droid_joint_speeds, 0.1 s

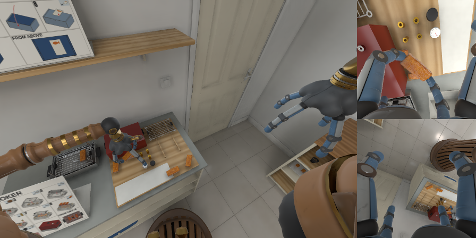R joints 104 95 -64 136 113 -104 -54, 355 -481 529, 0 0 -100, 0 100 0, 195, tips 0 -110 179, 109 0 179, 0 109 179, -109 0 179. L joints 64 72 -109 121 65 -83 113, 531 257 143, 0 -1 -100, -62 -78 0, 195, tips 0 142 158, 50 0 181, 0 -139 161, -52 0 182. Torso joints 523. Base. Camera 112 -11 905, 66 -8 -75, -12 -99 0

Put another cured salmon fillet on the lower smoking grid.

[0.00, 0.01, 0.01, -0.01, 0.01, 0.00, 0.00, 0.00, 0.000, 0.000, 0.000, 0.000, 0.000, 0.000, 0.000, 0.000, 0.000, 0.000, 0.000, 0.000, 0.39, 0.06, 0.04, -0.15, 0.07, 0.05, 0.05, 0.00, 0.000, 0.000, 0.000, 0.000, 0.000, 0.000, 0.000, 0.000, 0.000, 0.000, 0.000, 0.000, -0.005, 0.000, 0.000, 0.00]
